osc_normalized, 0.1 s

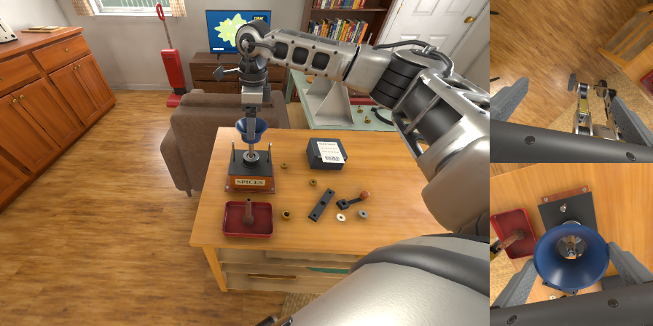R 510 -257 240, 0 0 -100, 87 -50 0, 93. L 417 288 427, 0 0 -100, 0 -100 0, 110. Base. Head -27 46. Camera 112 -36 547, 62 -31 -72, -45 -89 0

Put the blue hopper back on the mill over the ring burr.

[0.001, -0.001, -0.105, 0.000, 0.000, 0.000, -0.54, 0.000, 0.000, 0.000, 0.000, 0.000, 0.000, -1.00, 0.000, 0.000, 0.000, 0.000, 0.000]
